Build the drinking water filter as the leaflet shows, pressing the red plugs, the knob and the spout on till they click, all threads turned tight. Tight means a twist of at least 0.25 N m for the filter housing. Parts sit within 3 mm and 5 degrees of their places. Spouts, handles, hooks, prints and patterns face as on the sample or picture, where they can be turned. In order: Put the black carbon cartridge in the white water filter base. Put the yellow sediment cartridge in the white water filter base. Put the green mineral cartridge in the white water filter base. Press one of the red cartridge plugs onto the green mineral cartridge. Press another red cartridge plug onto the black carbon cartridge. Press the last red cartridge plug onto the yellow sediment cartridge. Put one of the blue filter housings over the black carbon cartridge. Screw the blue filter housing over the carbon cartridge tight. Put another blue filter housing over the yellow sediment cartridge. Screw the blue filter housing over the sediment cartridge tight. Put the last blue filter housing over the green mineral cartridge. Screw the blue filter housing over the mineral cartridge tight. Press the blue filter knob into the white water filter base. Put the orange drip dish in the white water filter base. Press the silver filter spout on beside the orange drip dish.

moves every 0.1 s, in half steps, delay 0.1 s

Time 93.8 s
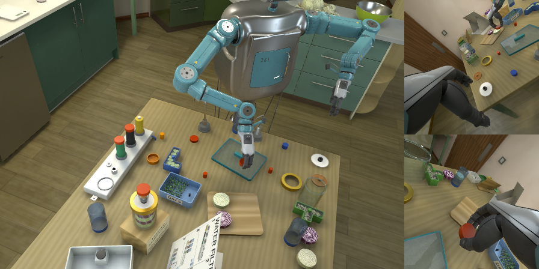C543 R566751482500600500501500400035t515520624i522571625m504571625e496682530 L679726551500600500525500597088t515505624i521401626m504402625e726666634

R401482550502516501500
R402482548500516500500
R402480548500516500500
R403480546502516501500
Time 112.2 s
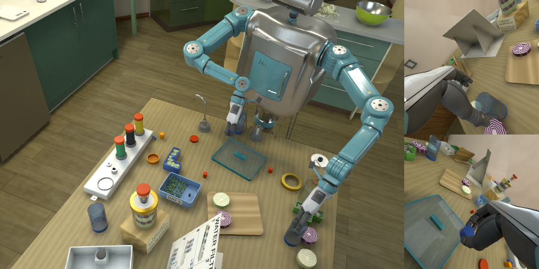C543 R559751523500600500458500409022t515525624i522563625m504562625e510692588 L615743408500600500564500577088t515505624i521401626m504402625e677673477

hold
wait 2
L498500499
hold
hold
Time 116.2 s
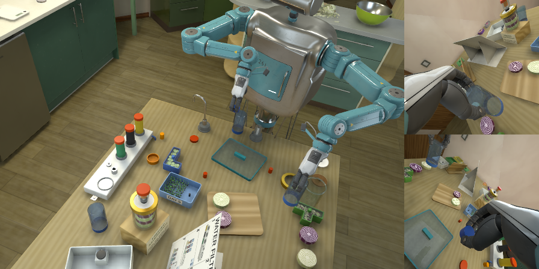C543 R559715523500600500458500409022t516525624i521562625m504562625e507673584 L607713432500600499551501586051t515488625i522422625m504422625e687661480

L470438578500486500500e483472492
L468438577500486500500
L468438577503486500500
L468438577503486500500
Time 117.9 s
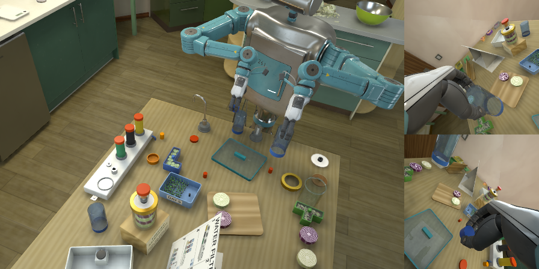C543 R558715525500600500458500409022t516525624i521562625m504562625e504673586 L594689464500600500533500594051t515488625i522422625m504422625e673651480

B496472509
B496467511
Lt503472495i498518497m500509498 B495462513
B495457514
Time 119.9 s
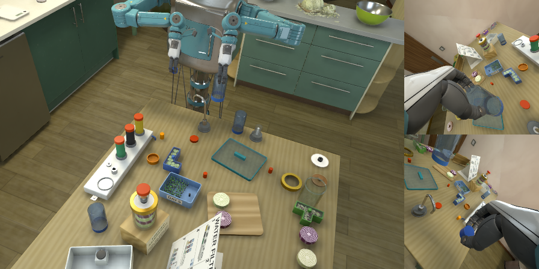C543 R484715593500600500486500401022t516525624i521562625m504562625e413673637 L535689545501600500505500600051t516487624i521421625m504422625e606651585

B492436521
Lt500473495 B493438520
B493441519
B493445518
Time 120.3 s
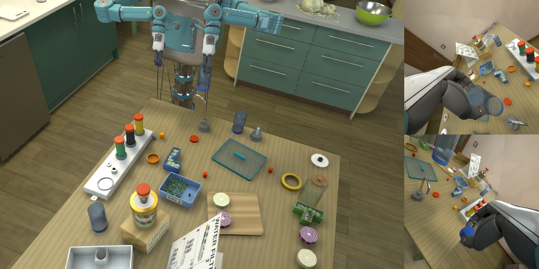C543 R465715606500600500492500400022t516525624i521562625m504562625e392673645 L519689561501600500498500600051t516488624i521421625m504422625e588651605

B494449517
Rt500516496i499490497m501496499 B495453515
B495457514
B495462513
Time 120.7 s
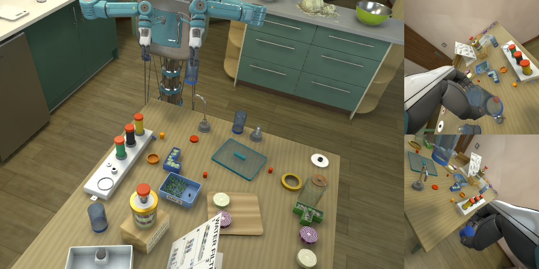C543 R449715614500600500497500400022t515525624i521563625m504562625e375673650 L506689572501600500493500600051t515488624i521421625m504422625e572651619

B496467511
B496472509
B497478507
B498483505
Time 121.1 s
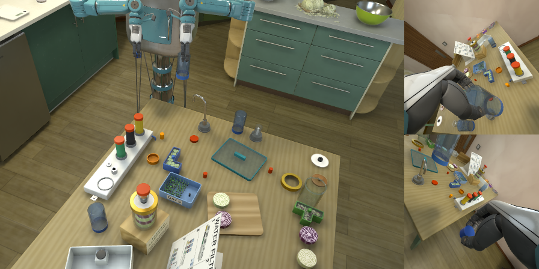C543 R439715620500600500500500400022t514525624i521563625m505563625e365673652 L497689579501600500490500599051t515488624i521421625m504422625e563651628

B499489504
B499495502
Rt503515496m500495498 B501497501
B507494503
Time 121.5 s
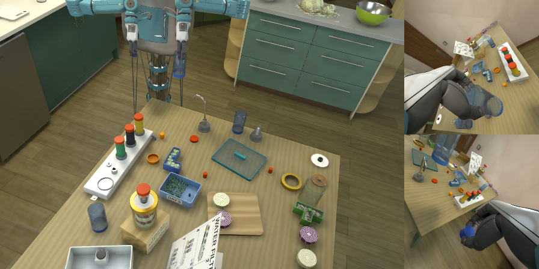C543 R436715621500600500501500400022t514525624i521563625m505563625e362673653 L495689581501600500489500599051t515488624i521421625m504422625e561651630

B514489506
B521483508
B527477510
B532472513
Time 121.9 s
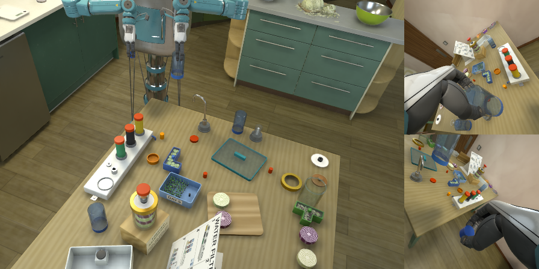C543 R432715616500600500503500400022t516525624i521563625m505562625e358673647 L491689578501600500487500599051t515488624i521421625m504422625e556651627

B537468516
B542465518
B547462519
B549460520
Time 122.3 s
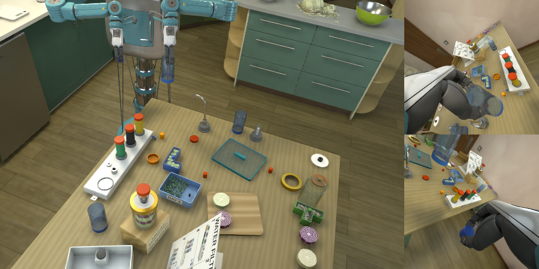C543 R417715601500600500508500400022t516525624i521563625m505562625e339673624 L478689566501600500482500598051t515488624i521421625m504422625e538651617

B551458520
B552457521
B552458521
B552458521
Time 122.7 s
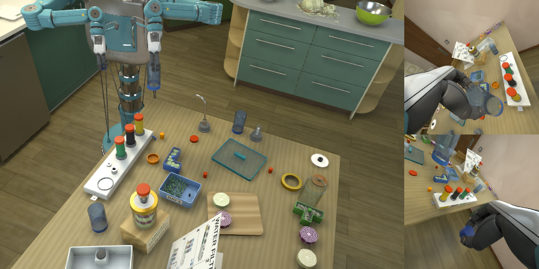C543 R402715583500600500514500401022t516525624i521563625m505562625e325673606 L465689551501600500476500597051t515488624i521421625m504422625e525651608

B550459521
B547461520
B544464518
B540467516
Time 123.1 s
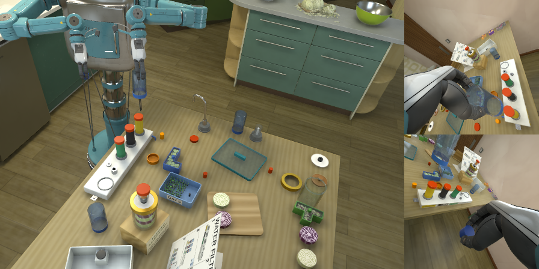C543 R385715560500600500521500402022t516525624i521563625m505562625e306673574 L451689533501600500470500595051t515488624i521421625m504422625e504651592

B535471514
B530476512
B524481510
Rt500515496 B517485507
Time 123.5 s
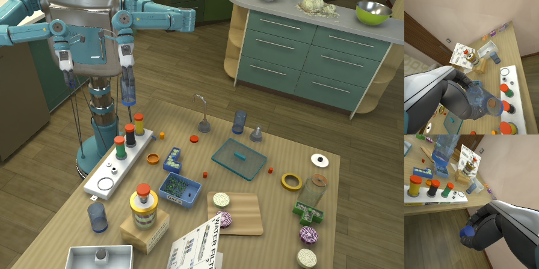C543 R376715546500600500525500403022t516525624i521563625m505562625e297673558 L442689521501600500466500594051t515488624i521421625m504422625e495651584

B510491504
hold
hold
hold
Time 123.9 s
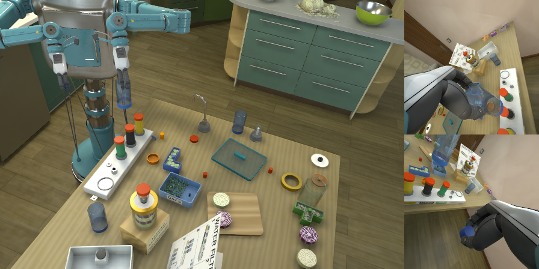C543 R374715542500600500526500403022t515525624i521563625m505563625e295673555 L440689518501600500465500594051t515488624i521421625m504422625e493651582

hold
hold
L501530498
L507562498
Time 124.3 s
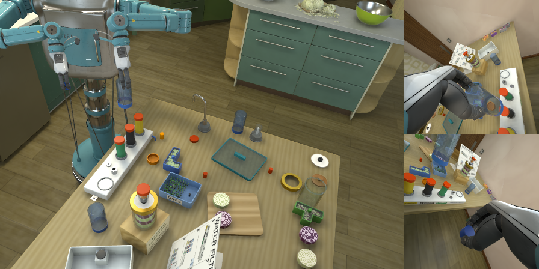C543 R374715542500600500526500403022t515525624i521563625m505563625e295673555 L441689519501600500465500594051t515488624i521421625m504422625e493652582

L511588496
L511598496
L510594497
L507576498e505524504
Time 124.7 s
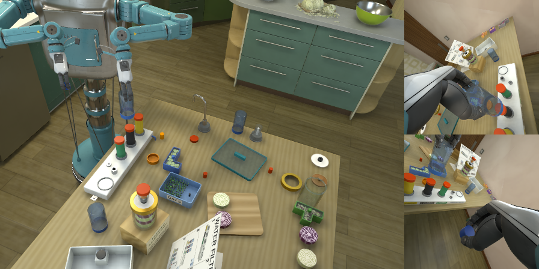C543 R374715542500600500526500403022t515525624i521563625m505563625e295673555 L443708518501600500465500594051t515488624i521421625m504422625e495660583

L504542498499500502500t500473495i500519497
hold
L500500500
hold
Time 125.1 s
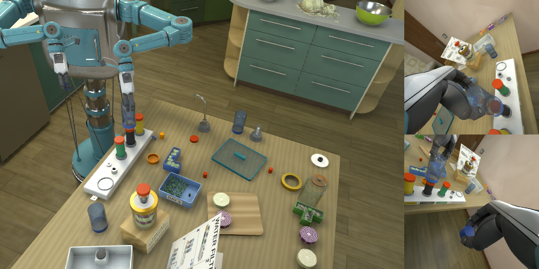C543 R374715542500600500526500403022t515525624i521563625m505563625e295673555 L444716518500600500465500594051t514488624i521421626m504422625e495661583

hold
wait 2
L502498501t503472495i499518497
hold
hold
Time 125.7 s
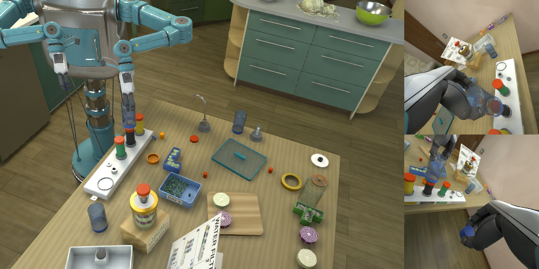C543 R374715542500600500526500403022t515525624i521563625m505563625e295673555 L444716518500600500465500594051t514488624i521421626m504422625e495661584

Rt502515496 L500500500
hold
L500502500
L498512499
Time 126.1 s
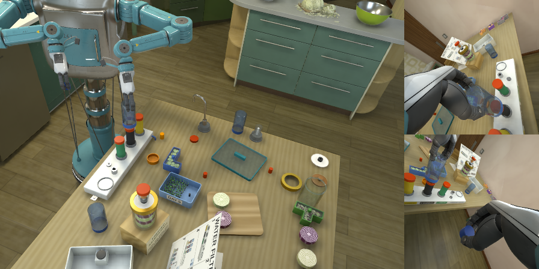C543 R374715542500600500526500403022t515525624i521563625m505563625e295673555 L444716518500600500465500594051t514488624i521421626m504422625e495661584

L498524496
L498530496
L498532499
L499544502
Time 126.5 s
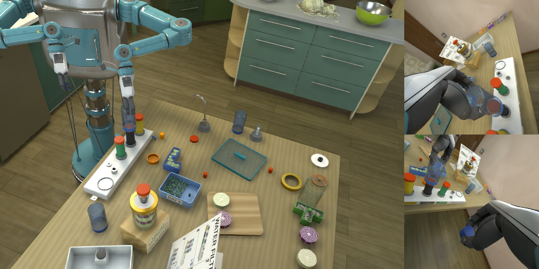C543 R374715542500600500526500403022t515525624i521563625m505563625e295673555 L443722517500600500465500594051t514488624i521421626m504422625e494664583

L500556500
L500564500
L500566500t504472495e492518491
L499560502e492516491
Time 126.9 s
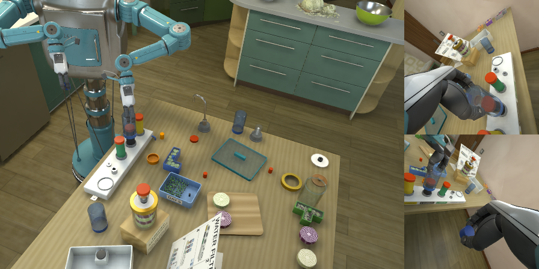C543 R374715542500600500526500403022t515525624i521563625m505563625e295673555 L443735517500600500465500594051t515488624i521421626m504422625e493669581

L499552502e494520495
L500542503
L502532501
L500518500
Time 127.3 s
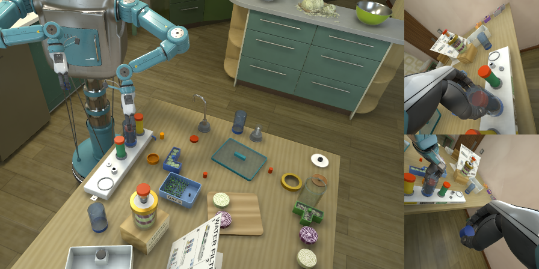C543 R374715542500600500526500403022t515525624i521563625m505563625e295673555 L443745517500600500465500594051t516487624i521420626m504421625e492672580

hold
hold
L500506503503546500500
L499506504503590500500
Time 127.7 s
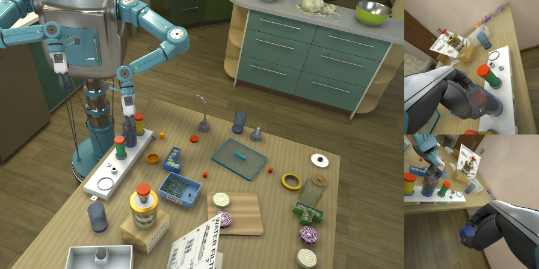C543 R374715542500600500526500403022t515525624i521563625m505563625e295673555 L443745517500600500476500597051t516487624i521421626m504421625e493672582

L499506504502598501500e532476543
L498508506502586501500t501473495i500520496e517470521
L499508507502578501500e508470509
L501506506502568501500e500474497
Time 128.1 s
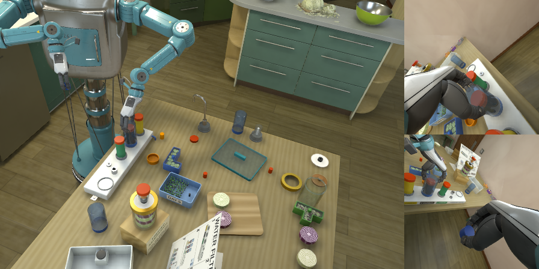C543 R374715542500600500526500403022t515525624i521563625m505563625e295673555 L443745517500600501540499592051t514487624i521421626m504421625e498666588

L501506506500558500500
L502506504500552500500
L502506504500552500500e496516495
L502506504503560500500e495540496
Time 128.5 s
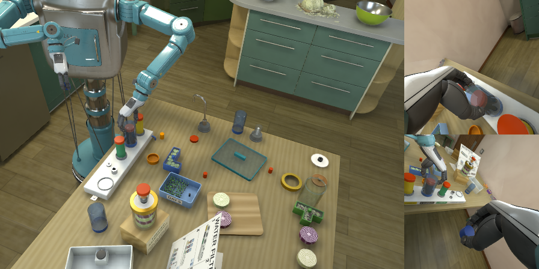C543 R374715542500600500526500403022t515525624i521563625m505563625e295673555 L443745517500600500569500572051t514487624i522421626m504421625e497664586

L502506504503570500500e487554487
L502506504502576501500
L502506504502590501500
L502506504502604501500
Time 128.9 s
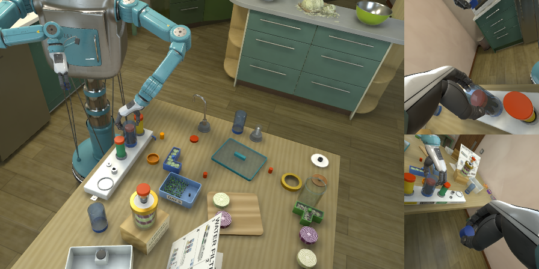C543 R374715543500600500526500403022t515525624i521563625m505563625e295673555 L443745517501600500598499520051t514487624i522421626m504421625e492674581

L502506504502612501500t504473495
L502506504500614500500
L502506504500614500500
L502506504503614500500e399500432
